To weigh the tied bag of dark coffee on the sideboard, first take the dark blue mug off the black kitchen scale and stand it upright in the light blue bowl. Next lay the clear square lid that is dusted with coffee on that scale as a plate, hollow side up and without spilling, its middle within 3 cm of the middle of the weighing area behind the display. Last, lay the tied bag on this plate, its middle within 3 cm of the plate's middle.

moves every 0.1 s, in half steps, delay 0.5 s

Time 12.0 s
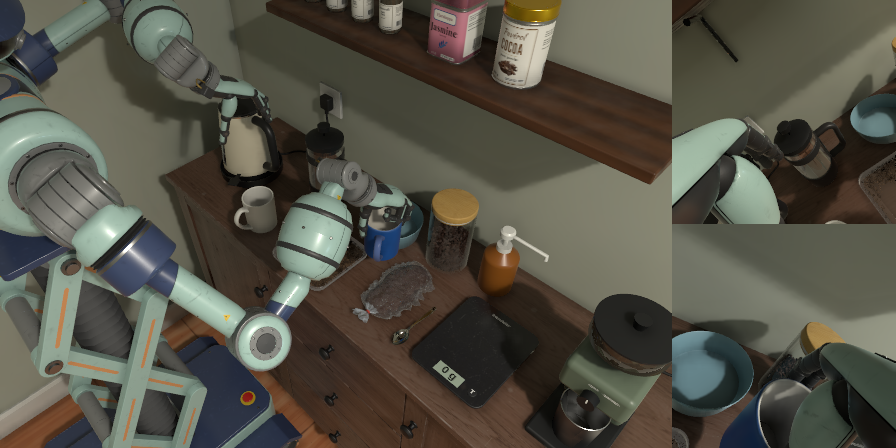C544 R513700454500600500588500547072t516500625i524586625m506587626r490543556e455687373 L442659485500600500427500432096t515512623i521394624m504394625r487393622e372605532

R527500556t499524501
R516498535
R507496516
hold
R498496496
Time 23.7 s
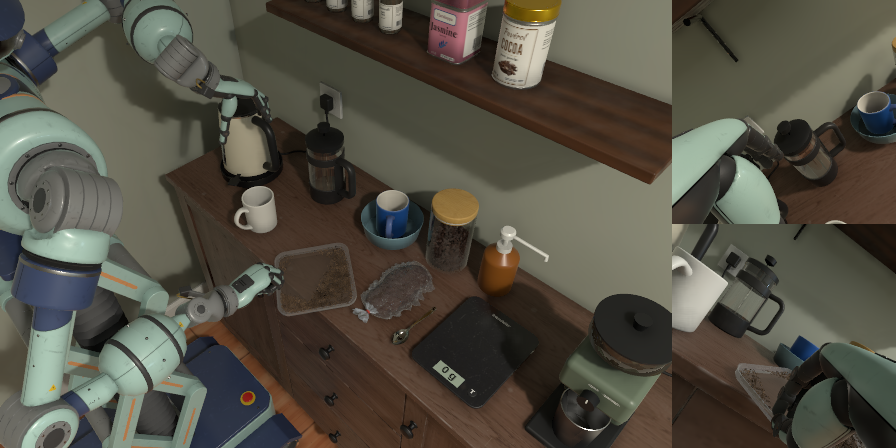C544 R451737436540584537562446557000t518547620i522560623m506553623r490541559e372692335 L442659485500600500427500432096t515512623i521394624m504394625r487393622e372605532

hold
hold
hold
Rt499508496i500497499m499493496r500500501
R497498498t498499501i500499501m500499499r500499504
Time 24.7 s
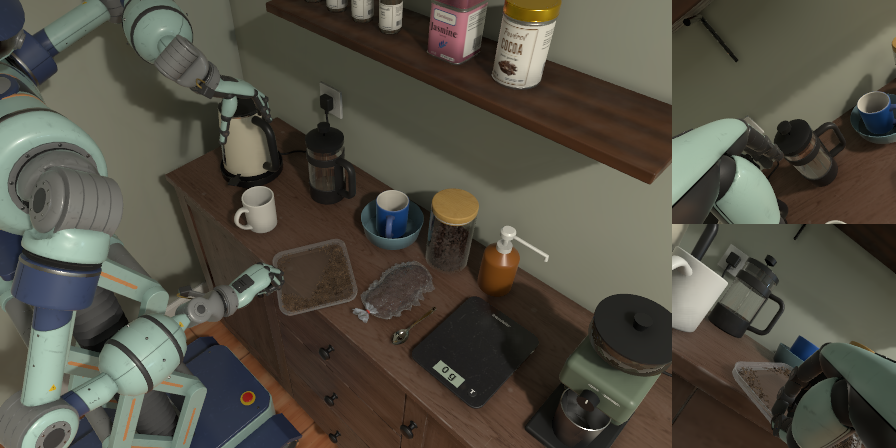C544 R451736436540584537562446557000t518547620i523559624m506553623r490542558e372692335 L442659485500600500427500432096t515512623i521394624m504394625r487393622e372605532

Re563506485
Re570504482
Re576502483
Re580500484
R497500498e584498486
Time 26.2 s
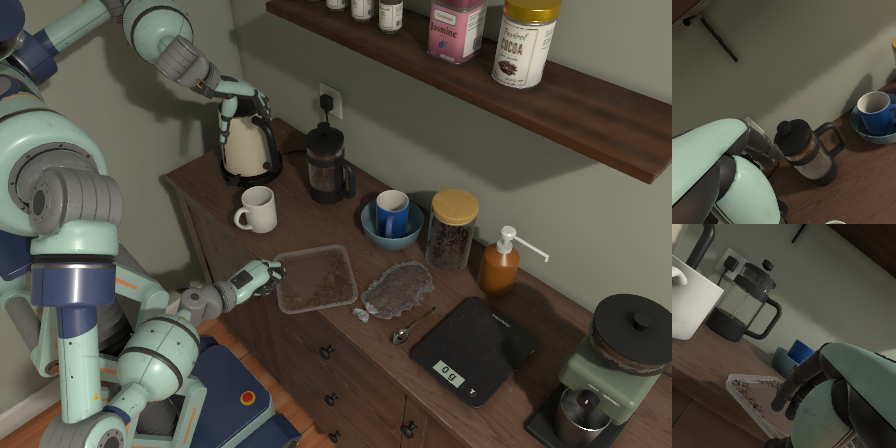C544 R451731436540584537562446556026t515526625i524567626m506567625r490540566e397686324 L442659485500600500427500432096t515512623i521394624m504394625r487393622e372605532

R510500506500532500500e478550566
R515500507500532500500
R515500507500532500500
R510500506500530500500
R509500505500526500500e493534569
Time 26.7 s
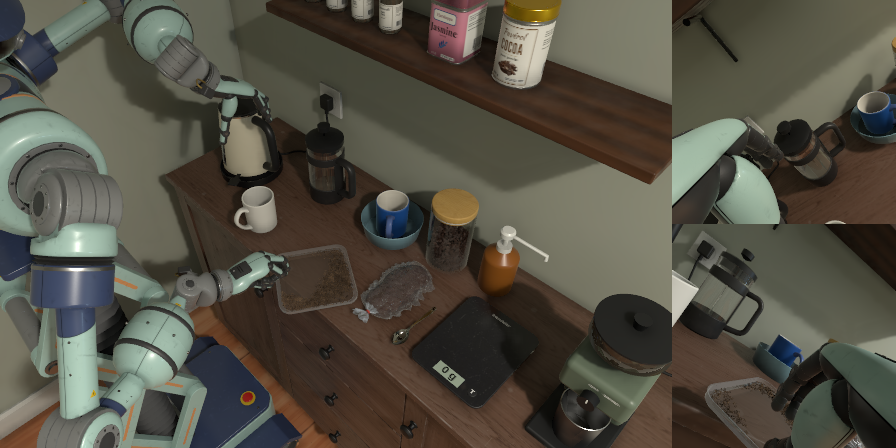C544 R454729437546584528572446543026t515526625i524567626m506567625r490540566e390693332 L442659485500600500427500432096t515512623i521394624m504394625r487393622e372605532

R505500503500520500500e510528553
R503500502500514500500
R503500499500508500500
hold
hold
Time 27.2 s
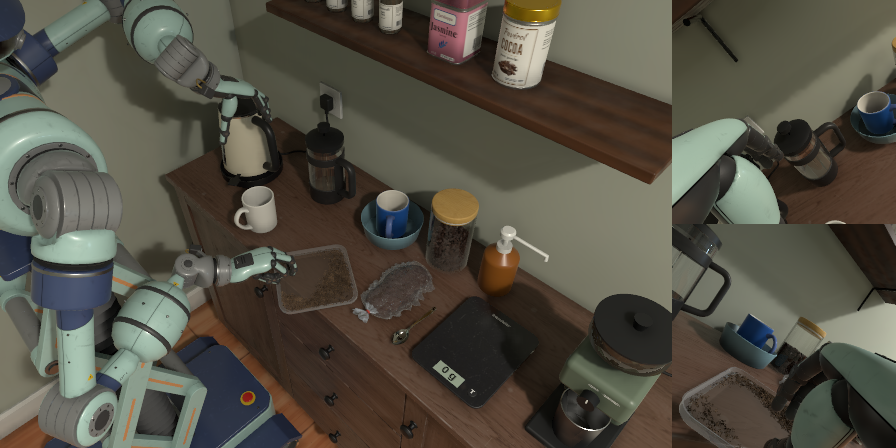C544 R458729439552584514581446521026t515526625i524567626m506567625r490540566e381702347 L442659485500600500427500432096t515512623i521394624m504394625r487393622e372605532

Rt500501500i500499500m500499500
R497500498t500498500i500503500m500502500
R495500497t500494500i500506500m500506500
R493500496t500491500i500510500m500510500
R493498496t500489500i500511500m500511500
R493498496t500490500i500510500m500510500
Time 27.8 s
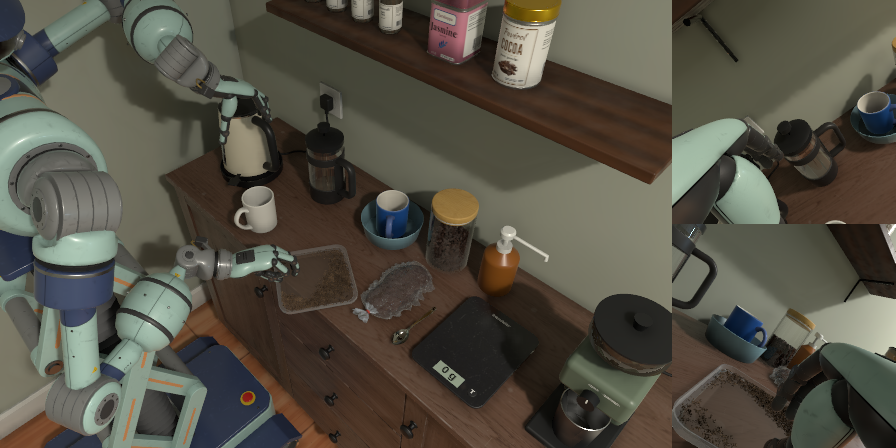C544 R459729439553584510583446515026t515526625i524567626m506567625r490540566e381704351 L442659485500600500427500432096t515512623i521394624m504394625r487393622e372605532

hold
R495500497
R492498498
R492498498
hold
R495500497
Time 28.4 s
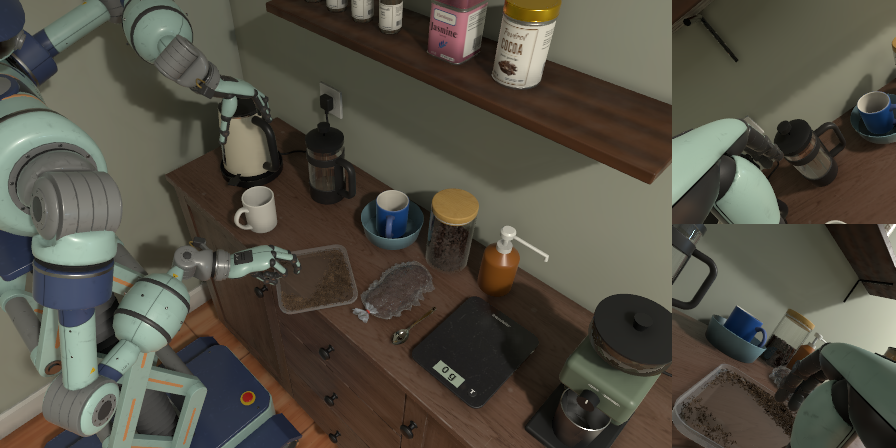C544 R458729439553584510583446515053t515513625i524581626m506581625r490540566e380703350 L442659485500600500427500432096t515512623i521394624m504394625r487393622e372605532

R493502496
R495514497
R497528498
R498536499
R498538499
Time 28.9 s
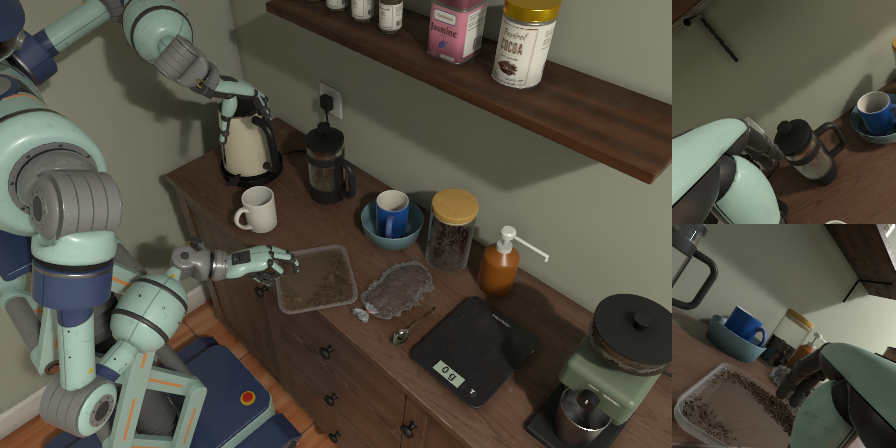C544 R457729438553584510583446515056t515511625i524582626m506583625r490540566e379703350 L442659485500600500427500432096t515512623i521394624m504394625r487393622e372605532

R498530499
R498524499e518510516
R498518499
R499514497
R498508499
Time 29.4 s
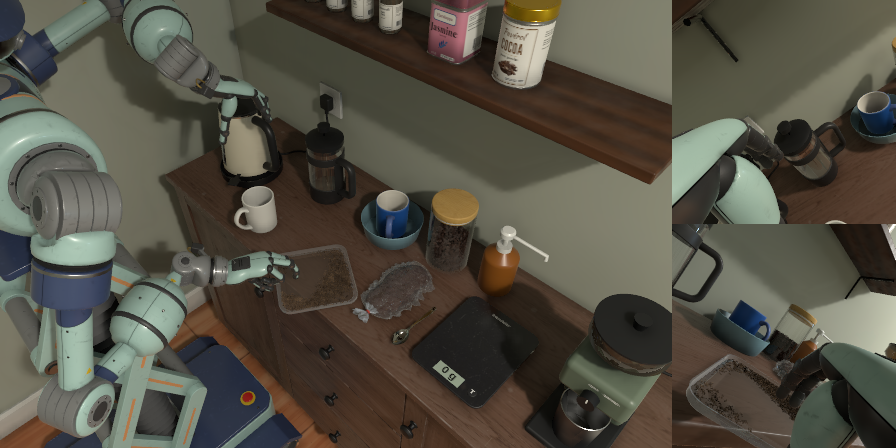C544 R456736438553584510583446515056t515511625i524582626m506583625r490540566e379703350 L442659485500600500427500432096t515512623i521394624m504394625r487393622e372605532

Ri499500499
hold
Rm500498500
Rt500502499i500498500m500500501
R497498498t500503499m500498500e519508511
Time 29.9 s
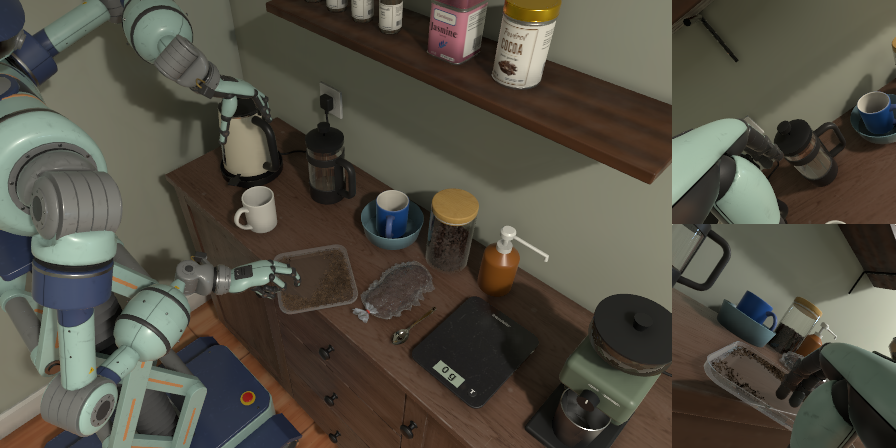C544 R456741438554584510582445515057t515511625i524583626m506584625r490540566e380703350 L442659485500600500427500432096t515512623i521394624m504394625r487393622e372605532

R495494497t501507499i500496500m500496500r500500498e524508507
R493492496t500507500i500495500m500495499r500500497e518508509
R493494496t500508500i500495500m500495500e512508512
R492496498t500499500i500499500m500499500r500500502
R492496498t500500501i500498500m500497500
R494496499t500500501i500496500m500495500
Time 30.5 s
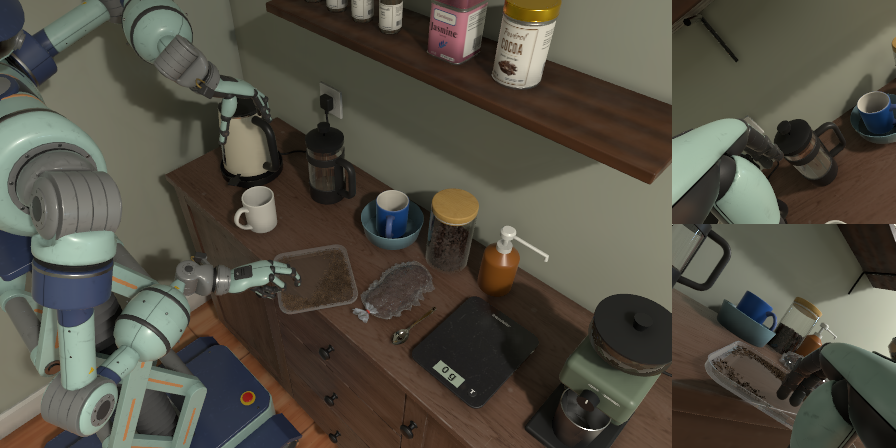C544 R456740438553584510582446515054t515513624i523581625m506583625r490540566e381703350 L442659485500600500427500432096t515512623i521394624m504394625r487393622e372605532

R494496499t500504500
R495496497i500496500m500496500
R493496496t500505499i500496500m500496500
R492496498t500504500i500496500m500496500
Ri500496500m500496500
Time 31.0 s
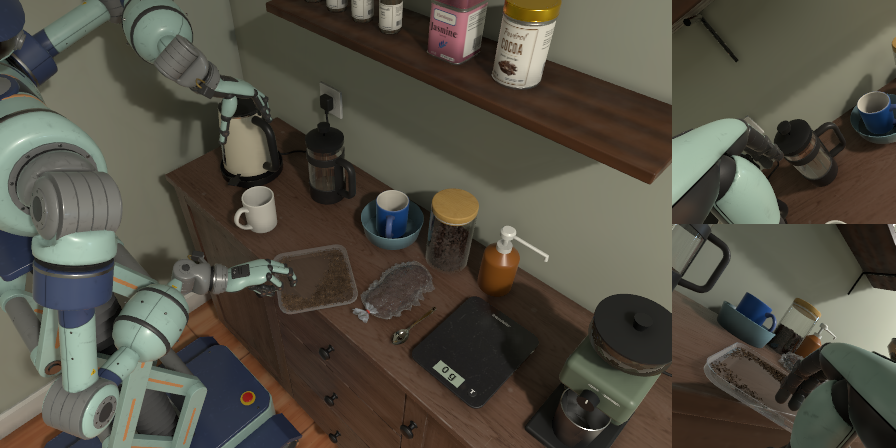C544 R454739438553584510583446515044t515518624i523576625m506578625r490540566e381703349 L442659485500600500427500432096t515512623i521394624m504394625r487393622e372605532

R495496497t500503500i500496500m500496500
R493496496i500499500m500499500
R492496498t500510498i500496499m500496499r500500498
Rt500501500i500498500m500498500r501500500
R495498497t500502501i500497501m500496501r500500501
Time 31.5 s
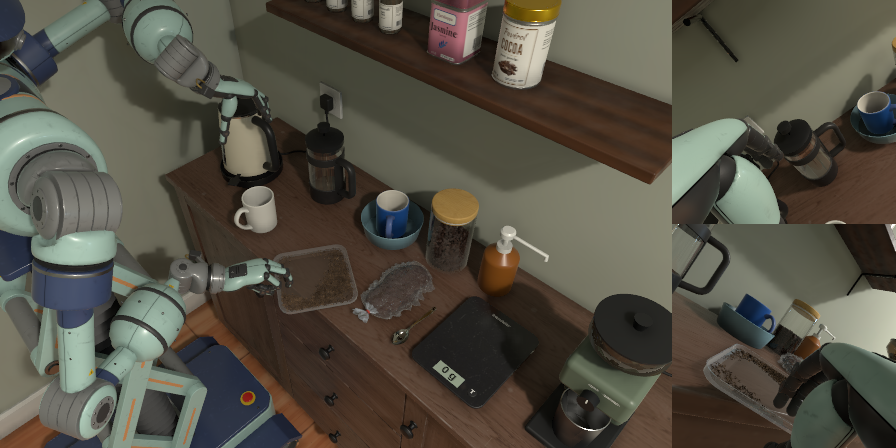C544 R453738438553584510583446515030t515525624i523569625m506570625r490540566e380702349 L442659485500600500427500432096t515512623i521394624m504394625r487393622e372605532

R493496496t500501501i500498501m500497501r500500501
R490496496i500496500m500495500
R489498498t500504499m500497499
R488500497t501511497i499493498m500494498r500500498e514508511
R488500497t499500500i500499500m501500500r500500499e521508508
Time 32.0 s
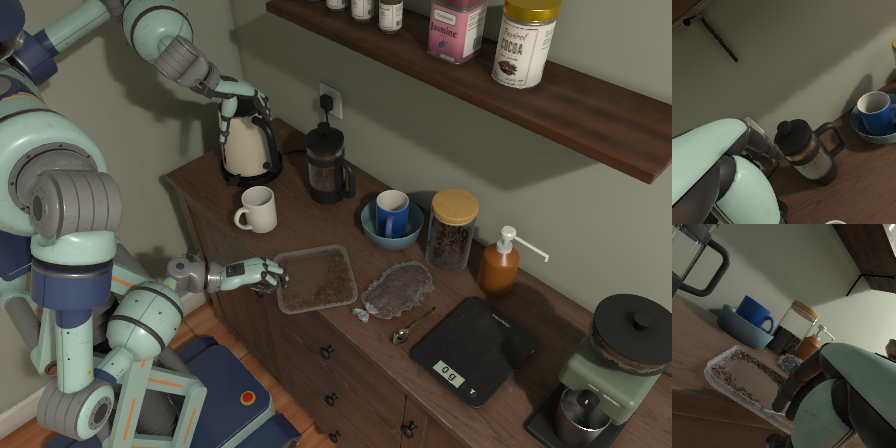C544 R452737438553584510583446515020t515530624i523565625m506566625r490540565e379702348 L442659485500600500427500432096t515512623i521394624m504394625r487393622e372605532

R492500498t500505499i500497499m500497499e519508511
Rt501509497i500495499m500495498r500500497
Rt501512496i499494498m499494498
Rt499494502i500502501m500503502r500500502
Rt500501500i500499500m500499500r500500502
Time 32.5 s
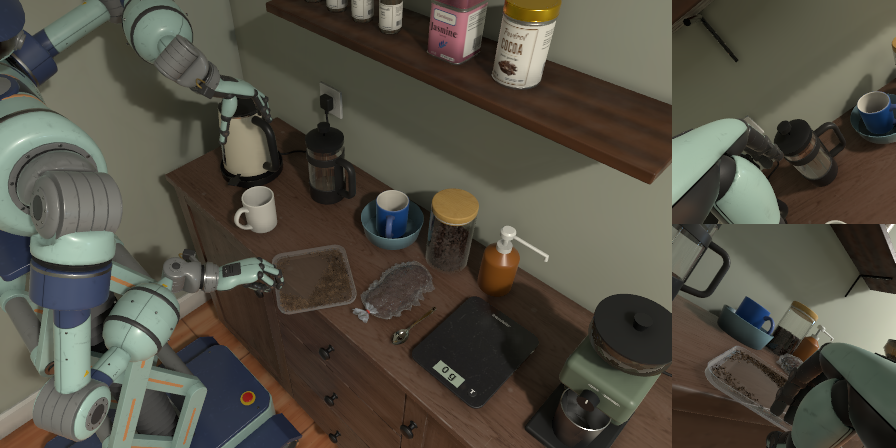C544 R450737437553584510583446515007t516537623i523559625m506559624r490540565e379701347 L442659485500600500427500432096t515512623i521394624m504394625r487393622e372605532

Rt501511496i499495498m500495498r500501499
Rt502515495i499493498m500492497r500500497
Ri499494498r500500497
Rt501512495i499494498r500500497
Rt501514494i499493497m499492497
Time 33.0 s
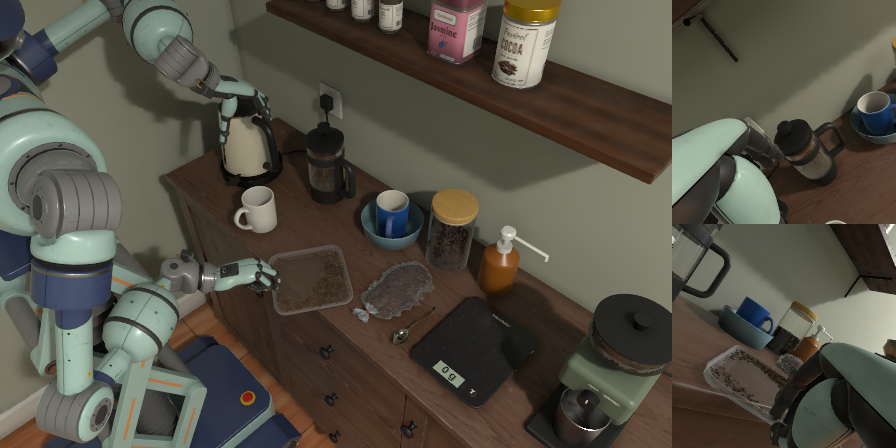C544 R449737437553584510583446515004t515539623i523557625m506558625r490540564e380701347 L442659485500600500427500432096t515512623i521394624m504394625r487393622e372605532

R501500498t501515494i499492497r500501497
Rt502516493i499491497m499491496
R501500498t502517493m499491496r500501498
Rt502519492i498490497m499490496r500501498
Rt502520491i498490496m499490495
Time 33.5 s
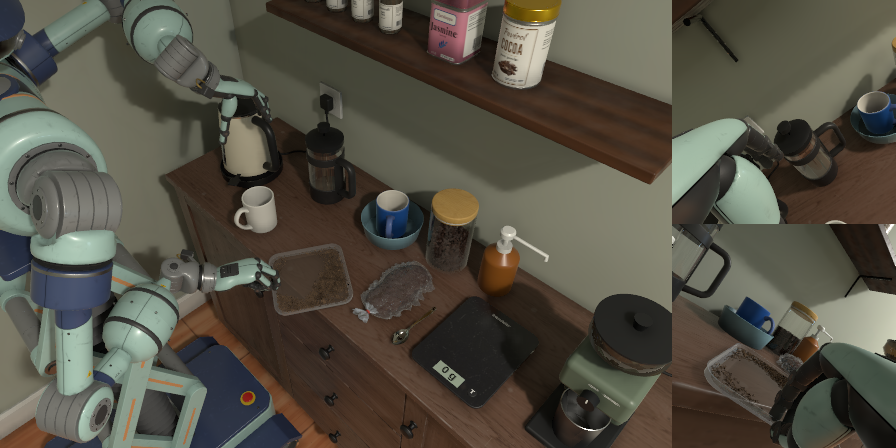C544 R449737437553584510583446515000t516542622i523556624m507556624r490541560e380701347 L442659485500600500427500432096t515512623i521394624m504394625r487393622e372605532

hold
hold
Ri497489496m500490495r500501499
hold
hold
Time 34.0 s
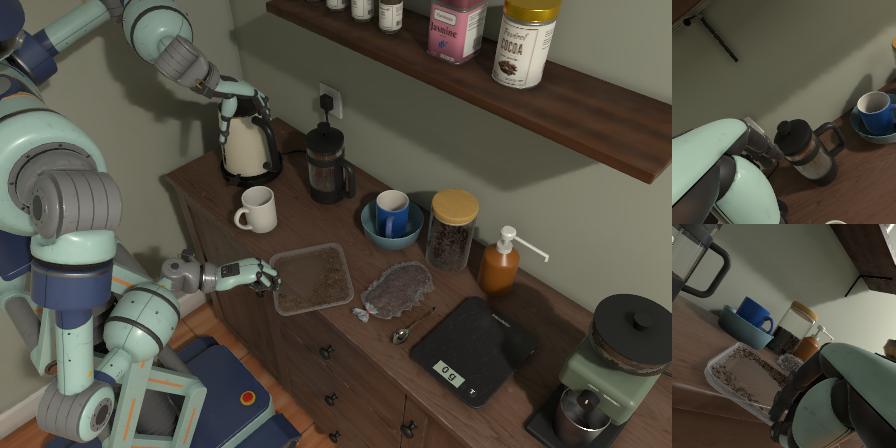C544 R450737437553584510583446515000t516542623i524555625m506555624r490542557e380701347 L442659485500600500427500432096t515512623i521394624m504394625r487393622e372605532

hold
hold
hold
hold
hold
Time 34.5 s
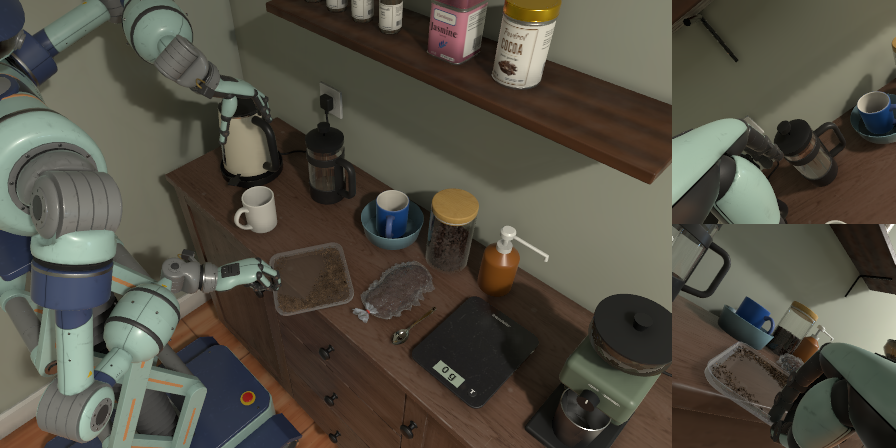C544 R450737437553584510583446515000t515542623i523554625m506555624r490543556e380701347 L442659485500600500427500432096t515512623i521394624m504394625r487393622e372605532

hold
hold
R498488499
R500478500
R502472501
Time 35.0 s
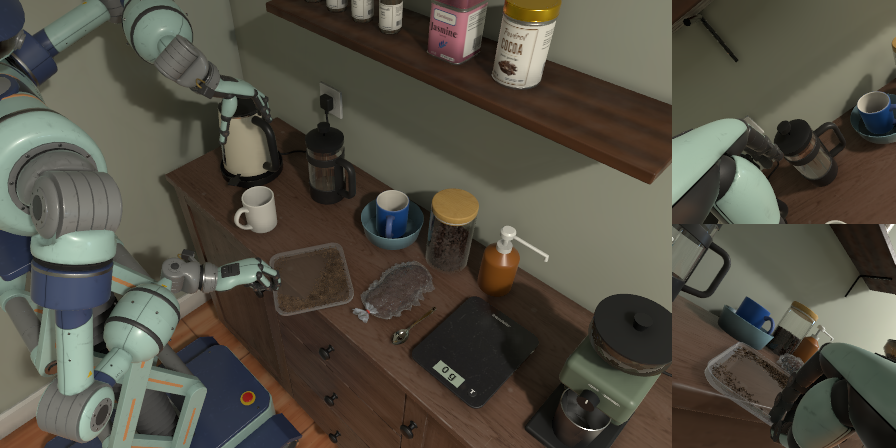C544 R450737437553584510583446515000t515542623i523554625m506555624r490543556e380701347 L442659485500600500427500432096t515512623i521394624m504394625r487393622e372605532

R505470503
R509462508
R513458510
R511462509
R507472507
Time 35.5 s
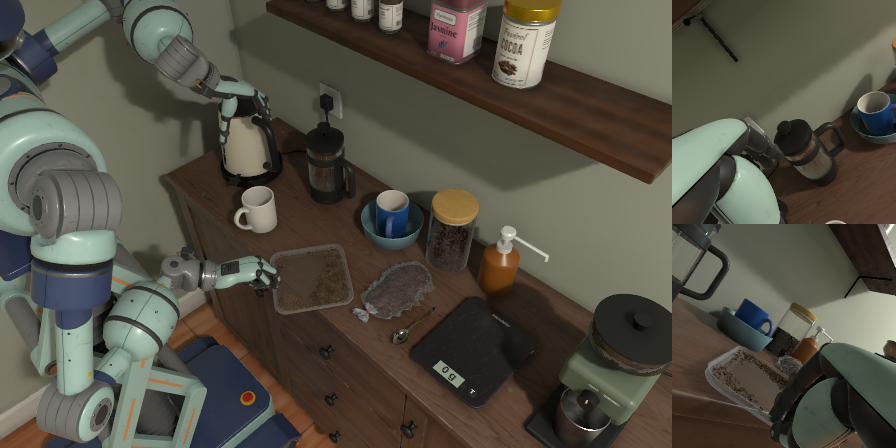C544 R450733437553584510583446515000t515542623i523554625m506555624r490543556e380701347 L442659485500600500427500432096t515512623i521394624m504394625r487393622e372605532

R501484503
R498494499
hold
hold
hold
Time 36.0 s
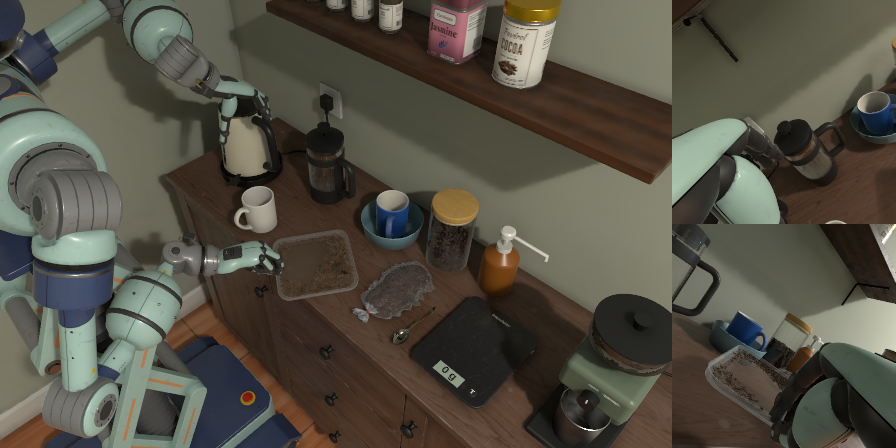C544 R453724440553584510583446515000t515542623i523554625m506555624r490543556e381703350 L442659485500600500427500432096t515512623i521394624m504394625r487393622e372605532

hold
hold
hold
hold
hold
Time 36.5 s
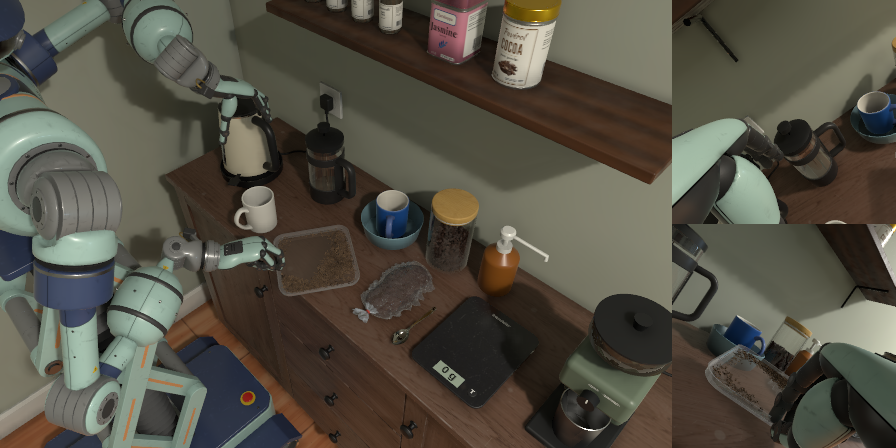C544 R453723440553584510583446515000t515542623i523554625m506555624r490543556e381703351 L442659485500600500427500432096t515512623i521394624m504394625r487393622e372605532

hold
hold
hold
hold
hold
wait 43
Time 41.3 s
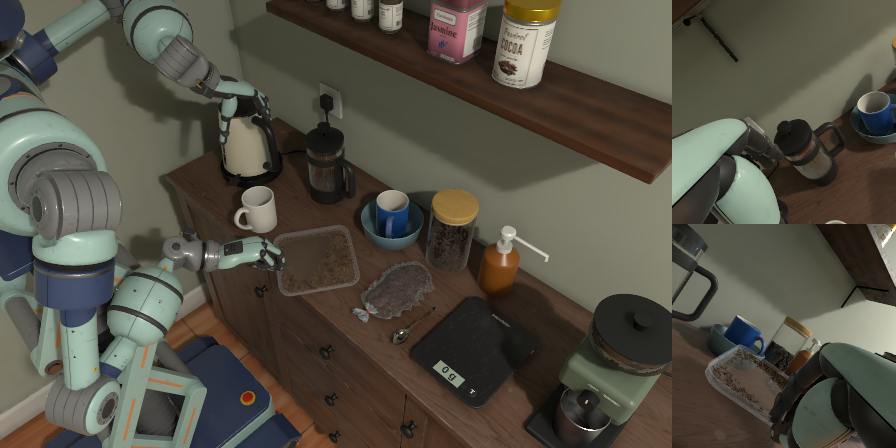C544 R453723440553584510583446515000t515542623i523554625m506555624r490543556e381703351 L442659485500600500427500432096t515512623i521394624m504394625r487393622e372605532

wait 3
R499498497
R511494493501496498500
R527490486500492500500e546504493
R545486476500488500500e567498478
R560482467500484500500e581486463
R570486451500482500500e587470446
R574490440500484500500e589454435
R574496433500484500500
R576498429500484500500
R574500428500486500500
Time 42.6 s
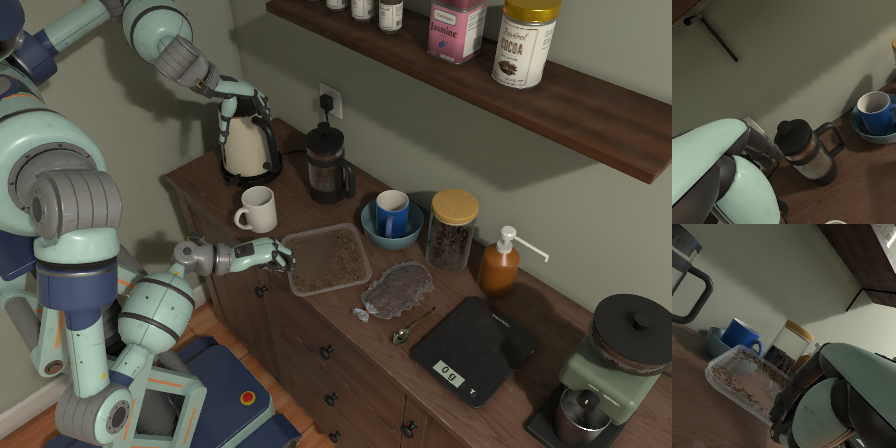C544 R463721436552584515581446523000t515542623i523555625m506555624r490543556e392700342 L442659485500600500427500432096t515512623i521394624m504394625r487393622e372605532

R573498427501486498500e561430453
R573498427499484497500
R575500427498484499500
R575500427500486500500
R577498428501486498500
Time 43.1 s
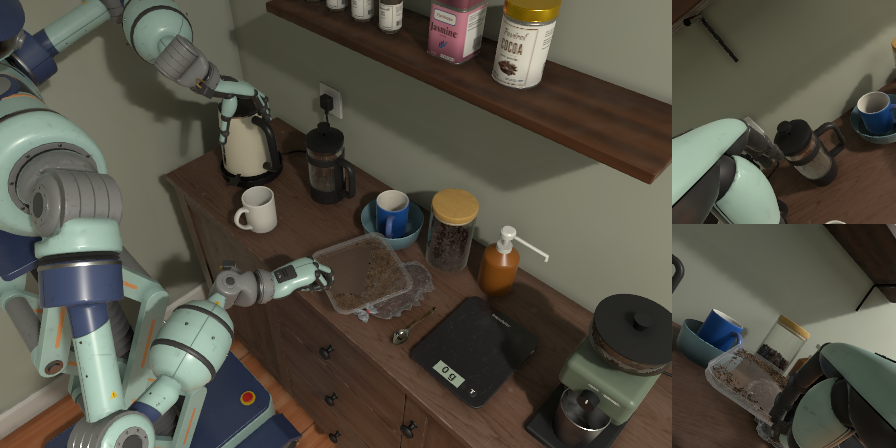C544 R485719419548585523577447535000t515542623i523555625m506555624r490543556e409681321 L442659485500600500427500432096t515512623i521394624m504394625r487393622e372605532

R575498431501486498500
R575500431500486500500
R579502436498486499500
R581506444499486497500
R586508454501488498500
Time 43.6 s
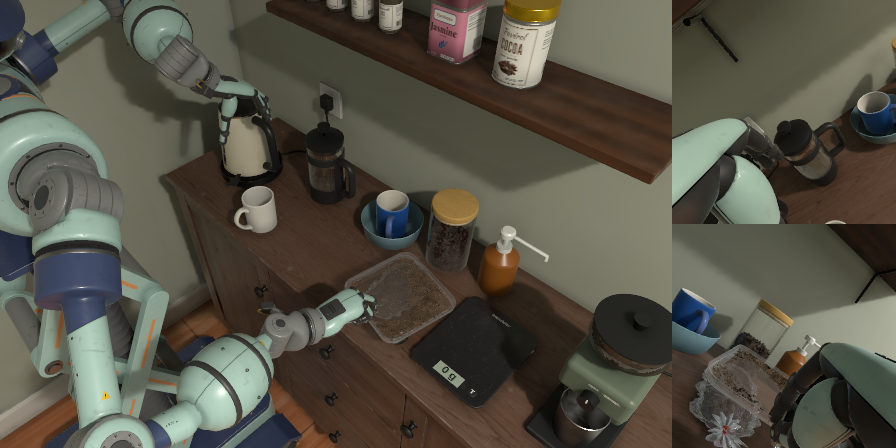C544 R506719399545584530571446546000t515542623i523555625m506555624r490543556e416665312 L442659485500600500427500432096t515512623i521394624m504394625r487393622e372605532

R588512467500492500500
R579512478500494500500e581514552
R563510485500496500500e569516552
R544506489e556510543
R527502493498498499500e544506536
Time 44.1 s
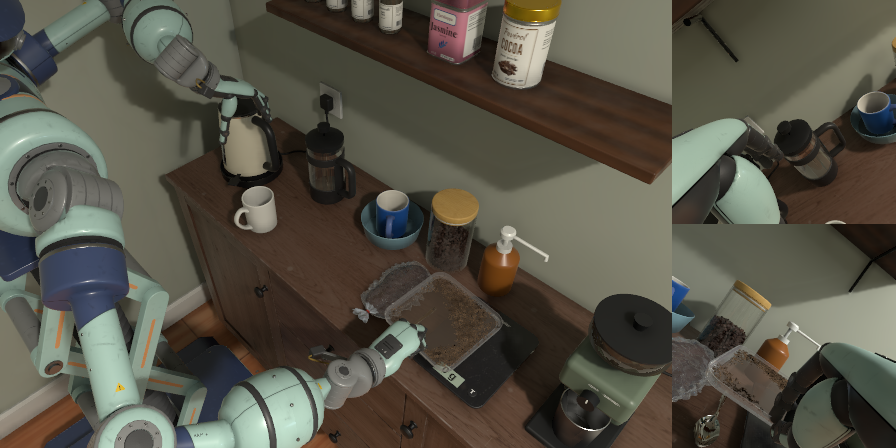C544 R529721383541584536564446555000t515542623i523555625m506555624r490543556e427663314 L442659485501600500427500432096t515512623i521394624m504394625r487393622e372605532

R509502496e528506527
Re520504517
R494498499
hold
hold
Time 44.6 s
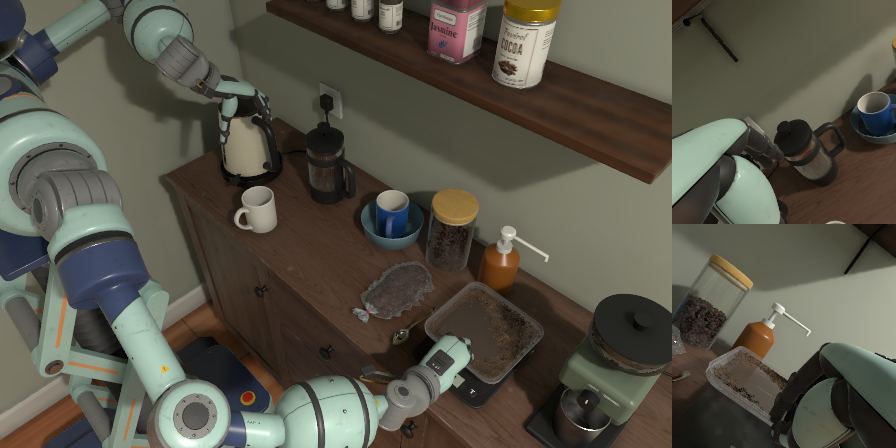C544 R547723380539584537561446558000t515542623i523555625m506555624r490543556e441665324 L442659485500600500427500432096t515512623i521394624m504394625r487393622e372605532

hold
hold
hold
hold
hold
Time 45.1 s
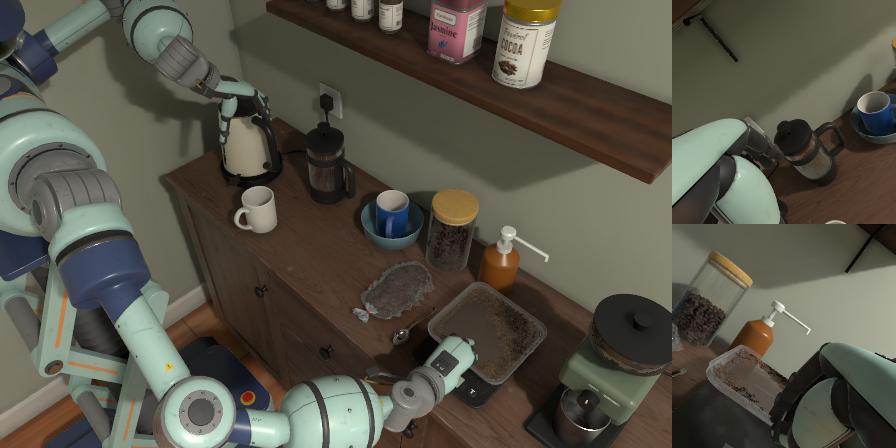C544 R547723379539584537561446558000t515542623i523555625m506555624r490543556e441665324 L442659485500600500427500432096t515512623i521394624m504394625r487393622e372605532

R496510500498500503500
R496522500496500507500
R496522500493500507500
R496518500492498509500
R496514500491498511500
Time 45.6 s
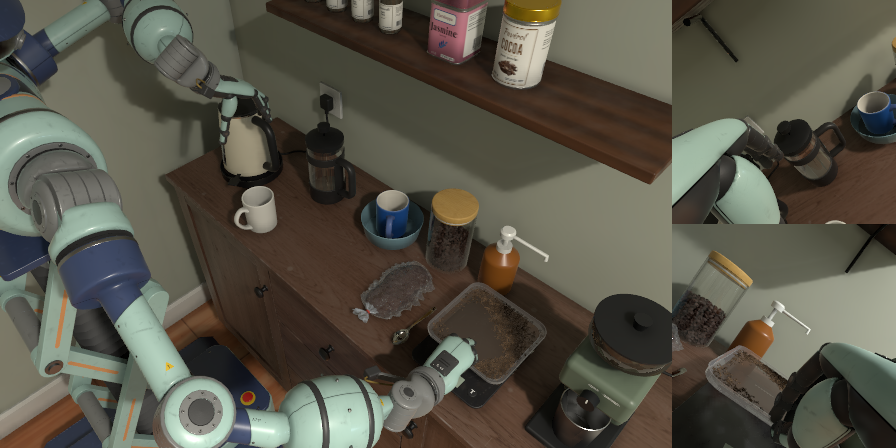C544 R547724380539585537561447558000t515542623i523555625m506555624r490543556e441665324 L442659485500600500427500432096t515512623i521394624m504394625r487393622e372605532

R494508499491500511500
R492506498492500509500
R492506498492500509500
hold
hold
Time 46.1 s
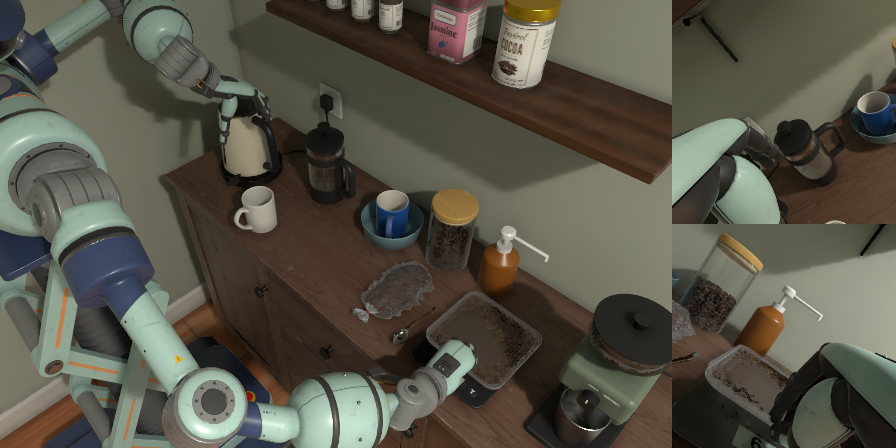C544 R547730380532590531565455562000t515542623i523554625m506555624r490543556e446662326 L442659485500600500427500432096t515512623i521394624m504394625r487393622e372605532

hold
hold
hold
hold
R491502495t502518492i499490495m499491496r500500501
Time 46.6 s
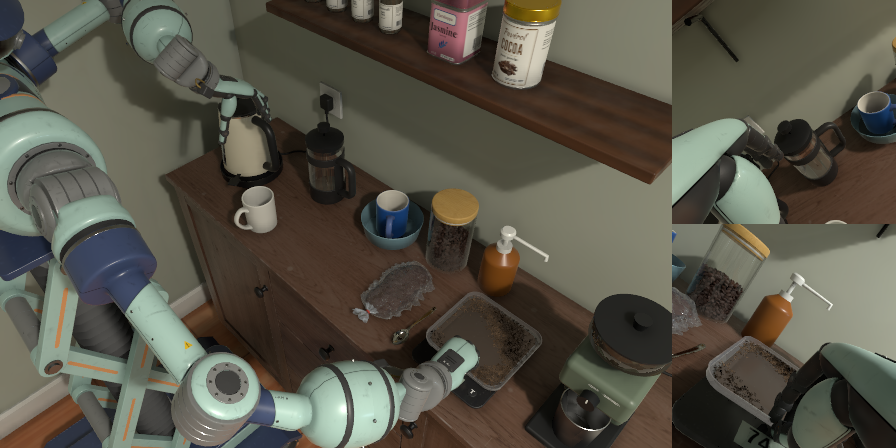C544 R547730380527593526567462564000t515542623i523554625m506555624r490543556e450656326 L442659485501600500427500432096t515512623i521394624m504394625r487393622e372605532

R490498496t501509497i500495498m499496499r500498504
R490496496t500496501i501503500m500503501r500497507
Rt500494501i500504500r500499506
Rt499490501i500507500m500508501r500499506
R491496495t499492502i500503501m500504501
R491496495t499488502i500504501m500504501
Rt500489502i500502500r500500501
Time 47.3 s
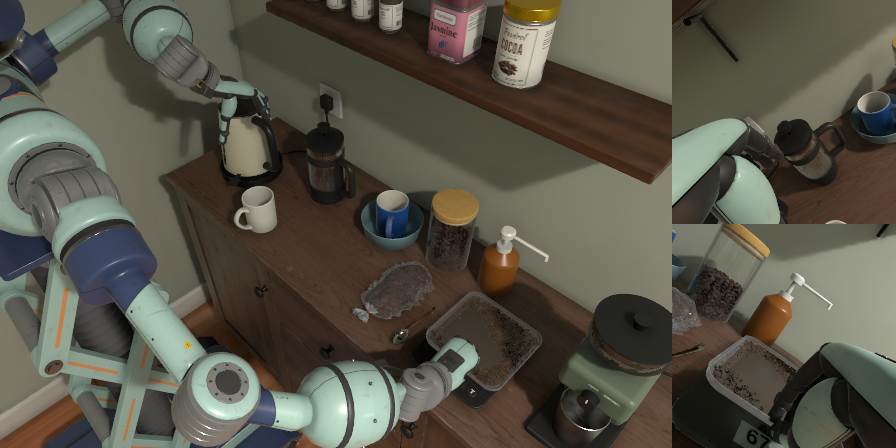C544 R547730380527593526567463564000t515541623i524554625m506555624r490542558e450656326 L442659485500600500427500432096t515512623i521394624m504394625r487393622e372605532

R493498496t500486501i500505500m500504500
Rt500484501i500506500m500505500
R490500496t499485501i500504500
Rt499487501
hold
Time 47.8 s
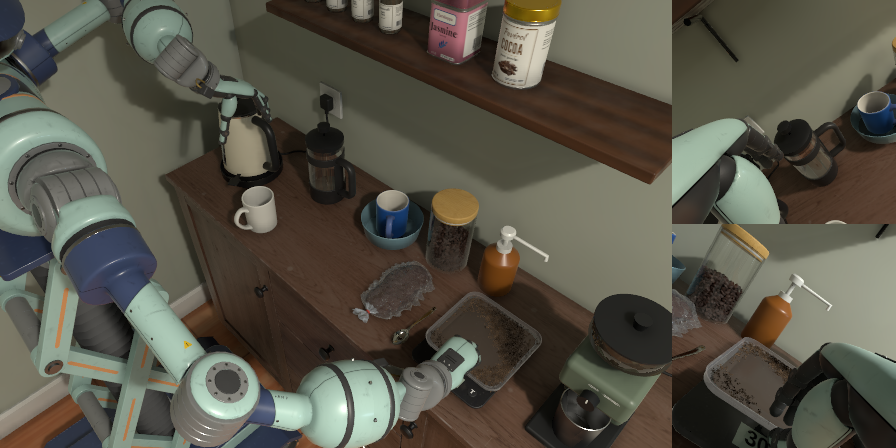C544 R547729380527593526567463564012t515534624i524561626m506562626r490540566e450655325 L442659485500600500427500432096t515512623i521394624m504394625r487393622e372605532

hold
hold
hold
R490486494
R489466495500502500500t500489501i500503500m500503500
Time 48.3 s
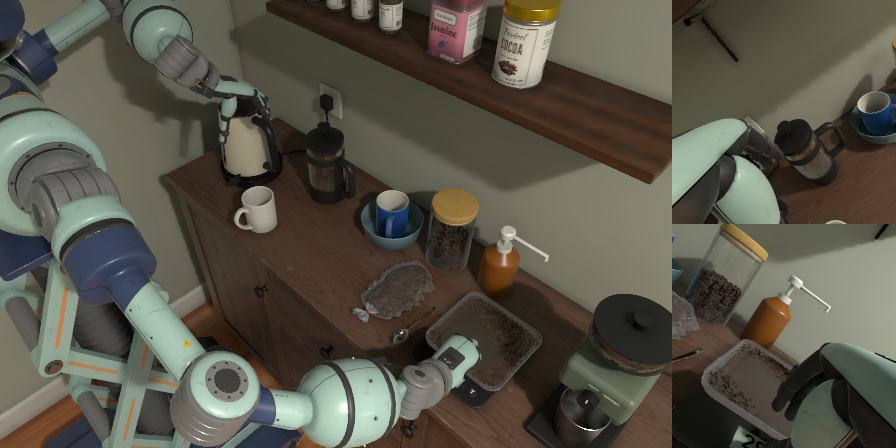C544 R547728380527593526567463564027t515525624i524567626m506567626r490540566e450654325 L442659485500600500427500432096t515512623i521394624m504394625r487393622e372605532

R486458503499510502500i500507500m500507500
R479460515498518503500t500498500i500509500m500509500
R473466525500526504500t500497500i500511500m500511500
R467476534500532504500t500495500i500511500m500511500
R492436547493530493500t500492500i500511500m500511500
R486448538499538502500t500490500i500511500m500511500e538448530 Le501510505
R454500518499540513500t500489500i500511500m500511500e514504516 Le498508503
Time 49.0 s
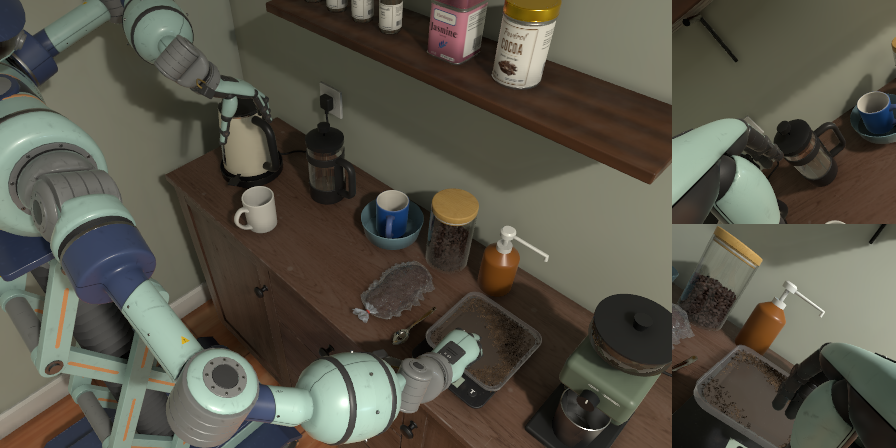C544 R546722381527593524571464561042t515515625i524572626m506572626r490540566e451644322 L442659485500600500427500432096t515512623i521394624m504394625r487393622e372605532

R443512517498542515500t500489500i500511500m500511500
R450502532497542512500t500489499i500510499m500511499
R462500543497536512500t501489499i500507500m500511500
R477496542498534511500t501491498i500506499m500509499
R477496545501536510500t500495499i500505499m500505500
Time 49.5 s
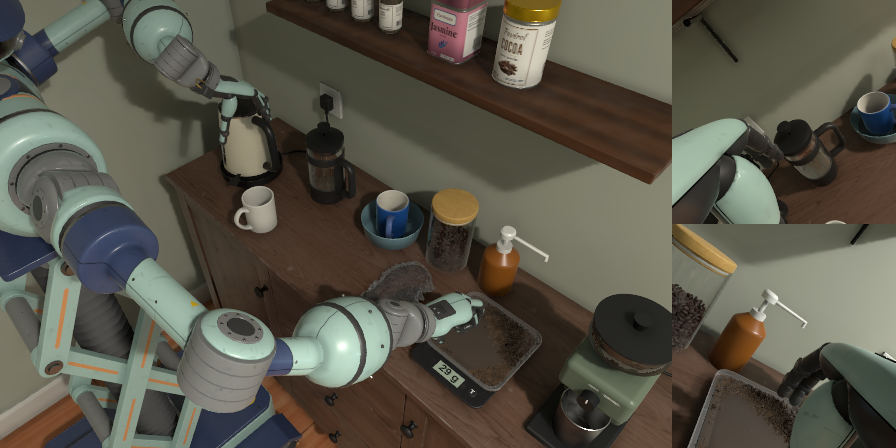C544 R545714393532594514586465537069t515505625i524589626m506589626r490540566e458631327 L442659485500600500427500432096t515512623i521394624m504394625r487393622e372605532

R477496545503536511500
R478496543503534511500
R478498543504534509500
R478502543504534509500
R478502543503534511500
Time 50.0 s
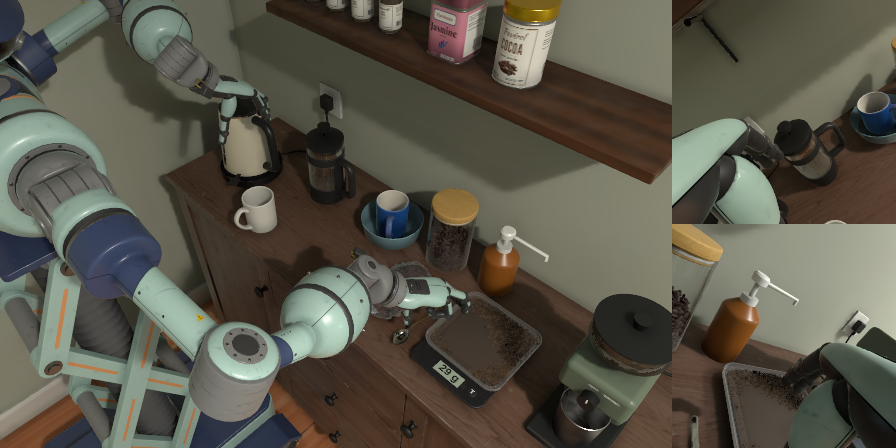C544 R536715404523597502597477501096t515488623i524602625m506606625r490540566e458650331 L442659485500600500427500432096t515512623i521394624m504394625r487393622e372605532

R478502543503536511500
R478502543503536511500
R478502543503534511500
R480502540503532511500
R482502533504528509500
